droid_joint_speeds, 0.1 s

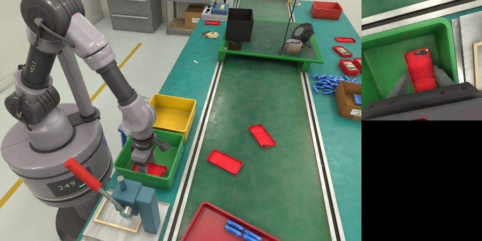R joints -46 29 128 -7 28 -5, 274 257 21, -1 -1 -100, 71 -71 0, 64. Torso joints 31. Camera 773 115 736, -64 36 -68, 50 87 -1

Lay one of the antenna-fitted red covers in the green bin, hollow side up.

[0.00, 0.02, 0.01, 0.01, -0.02, 0.00, 0.51, 0.000]
